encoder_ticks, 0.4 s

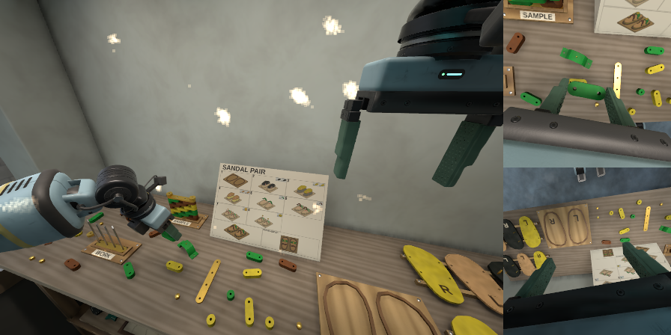R joints 148 28 -78 91 -57 115 -107, 412 -129 451, 0 0 -100, 0 100 0, 110. L joints 112 67 -83 114 -98 76 31, 513 315 165, 32 -13 -94, -30 -95 3, 58. Torso joints 426. Base. Camera 195 15 547, 89 15 -43, 16 -99 0
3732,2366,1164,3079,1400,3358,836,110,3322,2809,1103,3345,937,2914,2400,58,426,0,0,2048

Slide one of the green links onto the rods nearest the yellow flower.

3734,2366,1164,3078,1400,3359,836,110,3309,2914,1136,3220,998,2925,2234,49,425,0,0,2048
